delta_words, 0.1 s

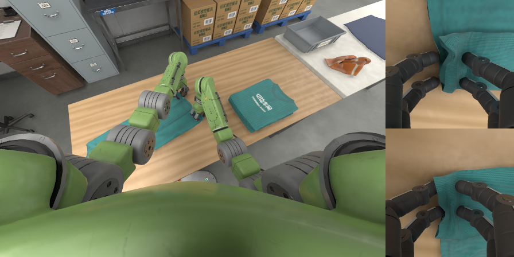R 38 700 395, -7 100 -4, -80 -8 -60, 17, tips 18 -18 145, 18 14 145, -18 15 145, -18 -16 145. L -89 701 556, -6 100 -4, -80 -7 -60, 27, tips 18 21 146, 18 -21 146, -18 -21 146, -18 21 146. Base. Head 0 66. Camera 1517, 0 91 40, 100 0 0

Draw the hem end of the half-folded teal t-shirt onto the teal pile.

R down 2 tipaway 0 open 3t500500501i500503501m500502502r500499500 L left 1 down 3 tipaway 0 close 2t500499500i500503500m500504500r500497500 B500500500 E500499
